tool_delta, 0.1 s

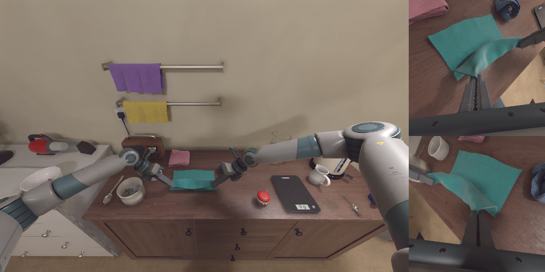R 51 621 438, -58 81 4, 77 53 36, 3. L -173 621 437, 58 81 4, 76 -53 -37, 3. Base. Head 0 35. Camera 807, 0 58 82, 100 0 0

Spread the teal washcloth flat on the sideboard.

R471501513501497502501 L473500513499497498501 B500500500 E499500
